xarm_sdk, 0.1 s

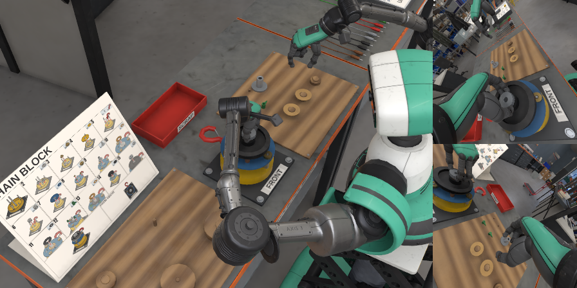R 422 -224 1088, 1 0 -100, 86 50 1, 23, tips 15 20 124, 16 73 126, 6 43 75, -10 40 66, -21 39 60. L 428 65 1043, -1 1 -100, -23 97 1, 32, tips 15 -23 124, 24 -69 125, 7 -71 125, -10 -41 57, -21 -40 52. Base. Camera 23 837 2048, 35 -53 -77, -83 -56 0
right.set_servo_cartesian([422.1, -223.9, 1088.4, 179.4, 0.2, 120.3])
right.set_gripper_position(204)
right.move_thumb(14.7, 20.2, 124.4)
right.move_index(15.5, 73.1, 125.7)
right.move_middle(6.2, 43.5, 74.8)
right.move_ring(-9.5, 40.1, 65.7)
right.move_little(-21.4, 39.0, 60.1)
left.set_servo_cartesian([428.2, 64.7, 1042.9, 179.5, -0.4, -166.6])
left.set_gripper_position(288)
left.move_thumb(15.5, -22.9, 124.3)
left.move_index(24.2, -69.3, 125.5)
left.move_middle(6.7, -71.4, 125.2)
left.move_ring(-9.9, -41.1, 57.2)
left.move_little(-21.5, -40.5, 51.6)
base.move(0.0, 0.0, 0.0)

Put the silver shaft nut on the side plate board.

right.set_servo_cartesian([422.8, -223.4, 1088.9, 179.4, 0.2, 120.3])
right.set_gripper_position(202)
right.move_thumb(15.1, 20.4, 124.9)
right.move_index(15.5, 73.2, 125.7)
right.move_middle(6.2, 43.5, 74.9)
right.move_ring(-9.6, 40.3, 66.4)
right.move_little(-21.3, 39.1, 60.2)
left.set_servo_cartesian([431.0, 66.2, 1045.5, 179.9, 0.2, -139.6])
left.set_gripper_position(155)
left.move_thumb(16.9, -37.7, 120.5)
left.move_index(22.6, -59.5, 123.2)
left.move_middle(6.3, -62.0, 122.2)
left.move_ring(-10.0, -41.3, 56.8)
left.move_little(-21.1, -40.5, 51.6)
base.move(0.0, 0.1, 0.0)
